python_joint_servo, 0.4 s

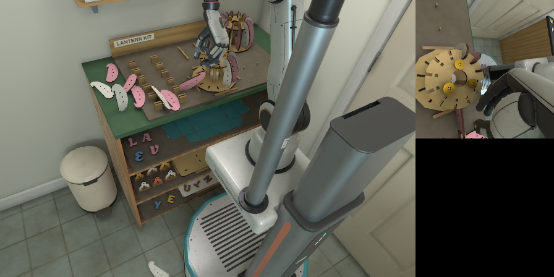R joints 4 17 98 -27 102 99, 539 10 1024, 15 51 -85, -76 -49 -43, 16, tips 21 48 176, 33 85 179, 9 85 178, -14 57 93, -30 56 84. Torso joints 533. Base. Camera -336 526 1699, 55 -37 -75, -49 -87 7
arm.servo_j([0.076, 0.296, 1.716, -0.471, 1.789, 1.730])
arm.gripper.move(0.016)
arm.move_thumb(0.021, 0.048, 0.176)
arm.move_index(0.033, 0.085, 0.179)
arm.move_middle(0.009, 0.085, 0.178)
arm.move_ring(-0.014, 0.057, 0.093)
arm.move_little(-0.030, 0.056, 0.084)
torso.move(0.533)
base.move(0.000, 0.000, 0.000)

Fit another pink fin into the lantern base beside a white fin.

arm.servo_j([-0.011, 0.546, 1.496, -0.610, 2.066, 2.226])
arm.move_thumb(0.021, 0.048, 0.177)
